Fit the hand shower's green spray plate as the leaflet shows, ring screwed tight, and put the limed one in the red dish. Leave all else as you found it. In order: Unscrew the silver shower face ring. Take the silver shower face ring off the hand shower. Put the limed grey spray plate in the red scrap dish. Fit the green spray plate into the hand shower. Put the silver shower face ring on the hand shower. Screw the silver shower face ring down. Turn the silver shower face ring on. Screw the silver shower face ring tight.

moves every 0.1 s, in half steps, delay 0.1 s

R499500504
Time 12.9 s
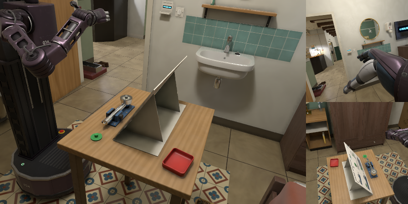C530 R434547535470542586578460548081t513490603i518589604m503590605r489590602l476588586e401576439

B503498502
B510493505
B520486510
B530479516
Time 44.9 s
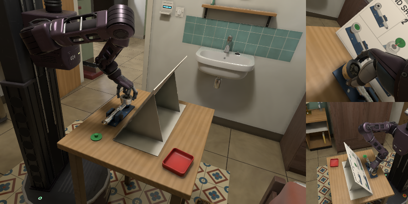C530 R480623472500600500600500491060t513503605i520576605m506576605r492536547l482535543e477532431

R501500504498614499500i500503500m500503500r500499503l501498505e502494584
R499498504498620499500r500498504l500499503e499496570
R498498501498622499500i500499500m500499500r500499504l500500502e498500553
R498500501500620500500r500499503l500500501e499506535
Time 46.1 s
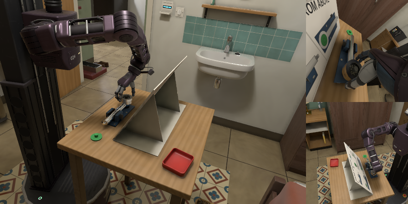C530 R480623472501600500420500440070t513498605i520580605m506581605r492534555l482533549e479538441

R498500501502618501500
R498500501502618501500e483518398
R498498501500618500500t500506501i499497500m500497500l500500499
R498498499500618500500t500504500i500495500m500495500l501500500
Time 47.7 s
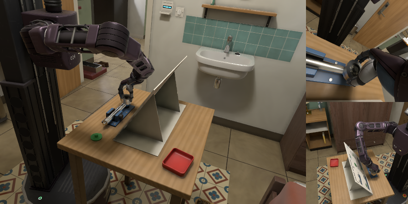C530 R480623472500600500422500562053t514507605i520572606m505572605r492534552l483533547e475542412

R497498503500388500500
R497498503501388498500i499491499r500500498l500500498e519500582
R497498503499388498500e512476592
R497498503498388499500e504458599
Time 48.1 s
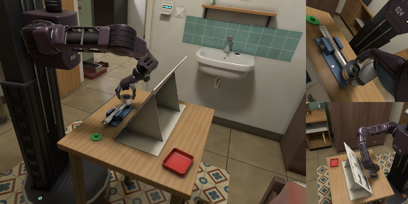C530 R480623472500600501400500490053t514506605i521571606m506572606r492534550l483533545e479545427

R497496503498390499500t498519498r500501498l500501499e497456593
R497496503500388500500e491458576
R498496501500388500500
R498498501498390499500
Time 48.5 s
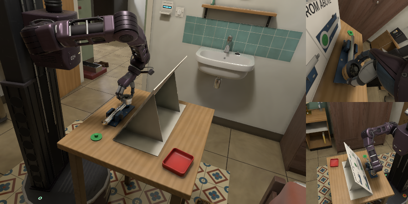C530 R480623472500600501435500424053t513506605i521572605m506572606r492534548l482533544e479537444

R498498501498388499500e493480525
R498498501500396500500r499501499l500501499
R496498501500424500500e498490501
R496498501500456500500
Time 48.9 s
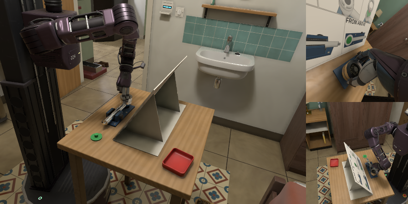C530 R480623472500600500504500400053t512506605i521571605m506572606r492535548l482534543e477532450

R498498501500478500500
R498498501
hold
hold
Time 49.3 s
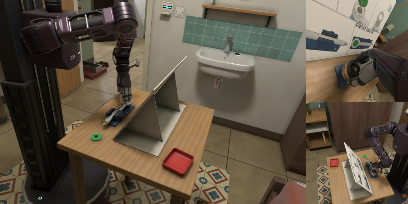C530 R480622472499600500525500403053t512506605i521571605m506572606r491535547l482535543e477531449

R498488501
R498474501501502498500
R496462505501506498500e488468499
R497460510500514500500t502519498r500501500e486464506
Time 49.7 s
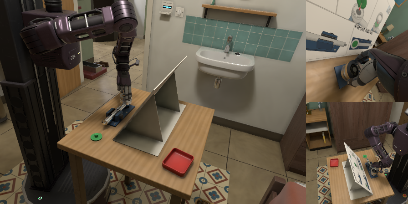C530 R480620472500600500525500403053t511507605i521571605m506572606r491535547l482535543e477530449

R500470516500524500500e487474517
R502484521500532500500e494492523
R502496523500536500500e497502526
R502498523499538502500e497504526
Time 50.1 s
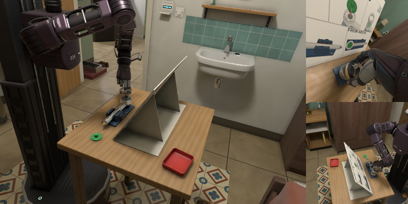C530 R480614475500600500510500400052t512507605i521571605m505572606r491536547l482535543e474525452

R499500525500540500500e497504526
R500498523500538500500e497504524
R500500523500538500500t502518498i499493500e498506522
R502500523500538500500e496504522
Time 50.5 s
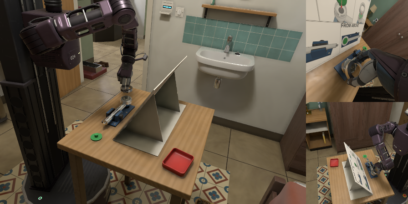C530 R480614480500600500483500402052t512507605i521571605m505572606r491536547l482535543e474525457

R501500525500538500500e496506522
R500498523500538500500e497506518
R500500523500538500500e498506516
R500500523500538500500e498506516
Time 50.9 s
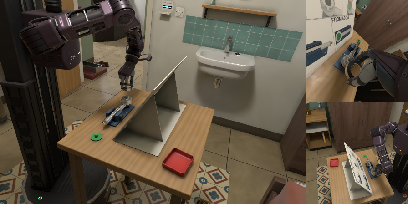C530 R480614484500600500457500410052t513507605i520571605m505572606r491536547l482535543e473527461

R499500525500538500500t501517498m500491498e498506516
R499498525500538500500e501510513
R502500523500538500500e500508508
R502502523501538498500t500516499
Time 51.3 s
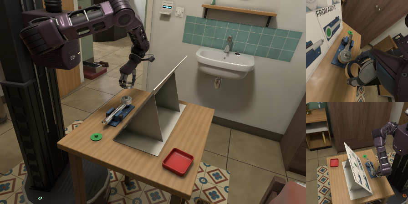C530 R481614489500600500434500425052t513507605i520571605m505573605r491536547l482535543e473528464

R500504523501538498500t500515499i499493500
R500512523500536500500t500514499m500492499
R501532519500532500500t501516499e518546488
R500556516500526500500t501517499m500491499e523568484
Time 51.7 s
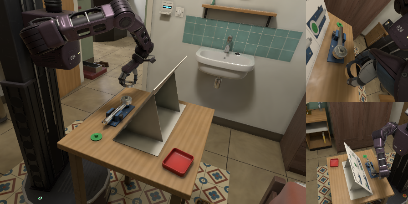C530 R481615494500600500417500445053t512507605i520571606m505572605r491536547l482535543e473531465

R500572508502516501500t501518498i499492499e524582482
R499578504m500490498e517582484
R498564501t501518498e511570489
R498544501e505548495
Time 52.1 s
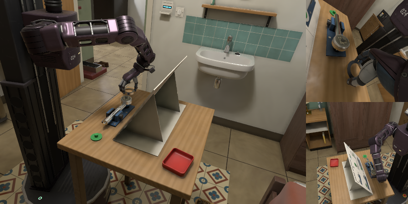C530 R481629496499600500410500456052t513507605i520571605m505573605r491536547l482535543e478546462

R498526501t501517499i499493500m500491499e501526496
R498520499t500512499i499495500m500494499
Rt500504500i500498500m500498500
Rt500499500i500501500m500501500
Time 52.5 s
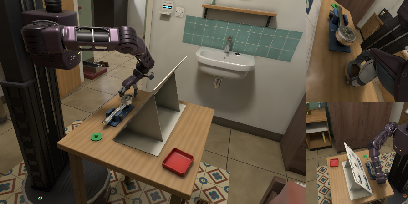C530 R481636496500600500410500456053t513507605i520571605m505572605r491536547l482535543e478554461

R498500501t500497500i500503500m500503500
Rt500496500i500504500m500504500
hold
Rt500498500i500503500m500501500r500500501l500500501
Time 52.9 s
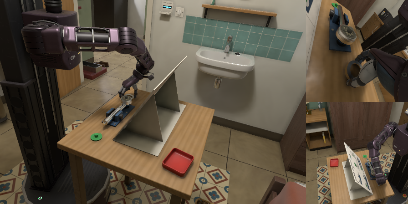C530 R481636496500600501410500455060t512503605i520574605m505576605r491536547l482535543e478554461

Rr500500503l500499503
Rr500499503l501498503
Rr500498505l501499504
Rr500499504l500500503
Rr500500503l500500503
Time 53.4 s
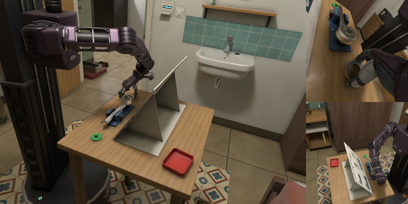C530 R481636496500600501411500455062t512501605i520577605m505577605r492535551l482533546e478554461

Rr500500502l500499502
Rl500500501
Rr500500501l500500501
Rr500500501
R498500499
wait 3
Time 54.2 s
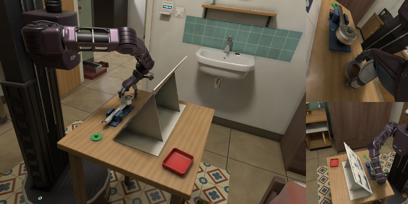C530 R481636496500600501411500455062t512501605i520577605m505577605r492534555l482533550e478554461

R500486500
R500470500498502499500t500505500i499494500m500494500
R498446499498512499500t500511500i499488500m500488500
R498430499500522500500t500511500i500488500m500488500
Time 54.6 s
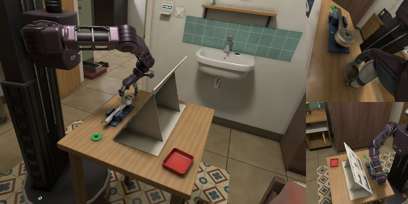C530 R481632496500600500410500456057t512504605i520573605m505573605r492534555l482533550e478552461

R498426491500532500500t500511500i500488500m500488500
R497434482500538500500t500510500i500489500m500489500e506464439
R497452472500540500500t500510500i500495500m500495500e507484421
R497468464500540500500t500502500i500499500m500499500e506498417
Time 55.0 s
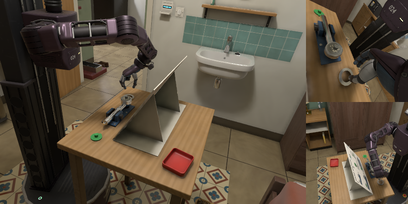C530 R481619493501600500402501478029t512517605i520558605m505558605r492534555l482533550e479542452

R497482460499540502500t500504499i500496499m500496499e501500419
R496490455499540502500t500503500i500498500m500498500
R494496453500540500500t500505499m500498499
R494498453500540500500t501507498i500498499m500498499r500500498l501500498
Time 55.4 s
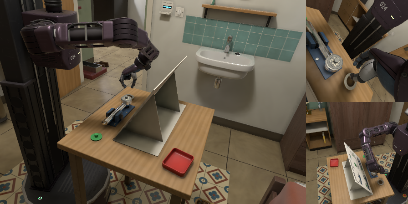C530 R481615485500600500400500506021t513522604i520556605m505556605r492534555l482533550e480541436

R494500453500540500500t500502500i500499500m500499500r500499500l501500500
R494504453500538500500t500498501m500500501
R494514461500530500500i500501501m500501501
R495524472500524500500r500500501l500500501
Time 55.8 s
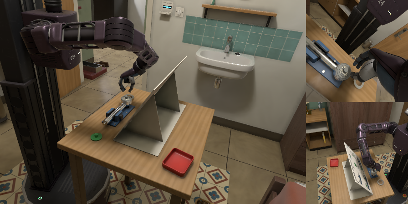C530 R480616475501600500405501533018t513524604i520555605m505555605r492533555l482533549e477539422

R498530485499514502500
R499526496
R499516502500500500500
hold
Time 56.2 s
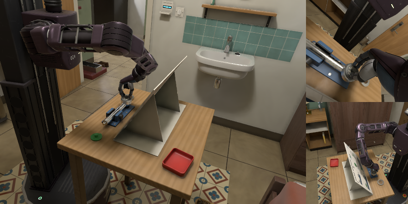C530 R480621472500600500409500540020t513523605i520556606m505555605r492533556l482533550e476542417

hold
R498500501t500506500i500494500m500495500
hold
Rt500506500i500494500m500495500
Rt500506500i500494500m500495500
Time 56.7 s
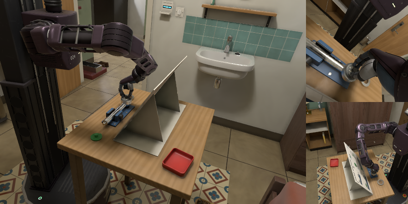C530 R479622472500600500408500540013t513526605i520551606m505552605r492533556l482533550e476543417

Rt500500499i500494500m500495500
Rt500500499i500493499m500499499
Rt500507498i499497498m500498498
Rt501513497i499498498m500497498r500500498l500500498
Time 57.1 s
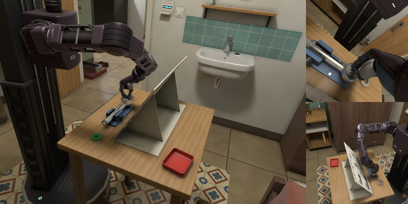C530 R479622472500600500408500540008t513526605i520546606m505549606r492533556l482533550e476542417

Rt501510498i499500499m500497499
Rr500500497
Rt501507498i499497499l501500498
Rr500500498
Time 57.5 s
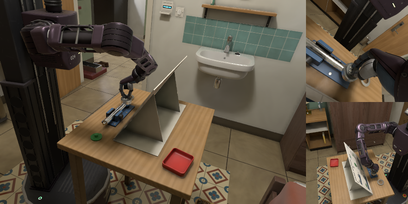C530 R480622472500600500408500540007t513529605i520547605m506550605r492533553l482533548e476543417

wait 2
Rr500501499l500501499
hold
R499498504
hold
Rr500501499l500500499
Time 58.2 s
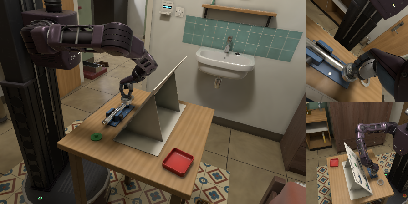C530 R480622472500600500408500540007t513529605i520547605m506550605r492534551l482534546e476542417

R497500503
hold
hold
R499492504
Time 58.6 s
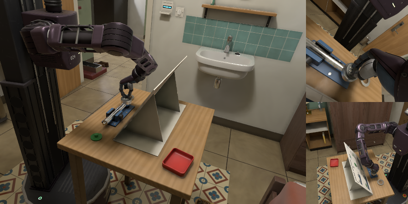C530 R480622472500600500408500540007t513529605i520547605m506549605r492535550l482534545e476542417

R498484501
R498476499503502497500
R495468495507504491500
R492460483512508485500
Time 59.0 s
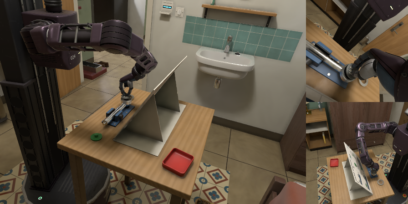C530 R479618472501600501409501541007t513529605i520547605m506550606r492535550l482534545e476541416

R488456468516514480500
R487456451519518476500
R483460439519522476500
R483464433517524476500e409488392
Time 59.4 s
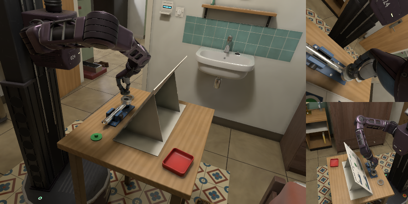C530 R478610464517598512414509550007t513529605i520547605m506550606r492535550l482534545e467534402

R482470431517526476500e397512391
R484474429515528475500t501508498m499495498e387528396
R485476427513528475500t501509498r500500499e377542404
R487478426513530477500l500501499e374550422
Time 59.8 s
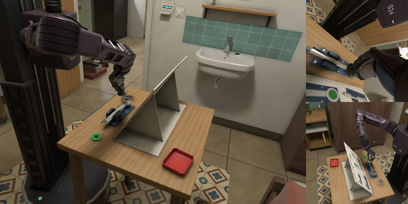C530 R476604450537591518427516567007t513529605i520547605m505549606r492535550l482534545e447535380

R488478424511530476500t501509497r500500498e367554434
R492478423510532478500i499496499e368560451
R493480421508532477500
R497484420508532479500
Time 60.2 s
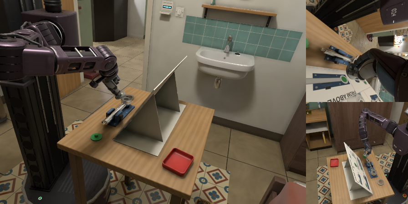C530 R474599434555582516447520582006t513529605i520548606m505549606r492535548l482535544e421545366

R500484417508534479500
R504484416505534481500
R509486415505536481500
R518488414505536483500
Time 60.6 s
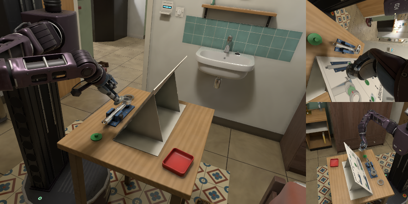C530 R475595416569573505470521593006t513529605i520547606m505549605r492535548l482535544e398556364

R524492411504538485500t499506499i500497499m500496498e449534513
R538492409504538487500r500500501
R550494410505538491500t499507498i500496499
R564500412507538496500t500509497
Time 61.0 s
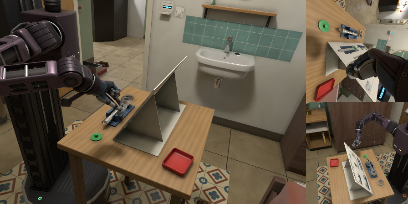C530 R481593397575565489498519598007t513529605i520547606m505549605r492535549l482535544e387563366

R575502415508538500500m500495498
R585506424509534505500r499501499
R595510433512532510500
R601514443515532512500
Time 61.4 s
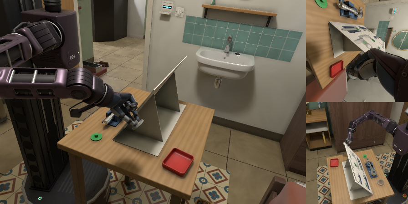C530 R496594380570567476522512597006t513530605i521546606m505550605r492536549l482535544e395558364

R604516452519532515500
R603520464522530517500
R598522477524528517500
R588522489524528517500
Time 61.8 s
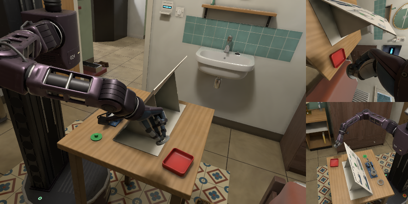C530 R516598370556578473541502591006t513530605i521546606m505550606r491536548l482535544e417549365

R581524499524528517500
R570524509522528517500
R559526518522528517500
R547526525522528517500
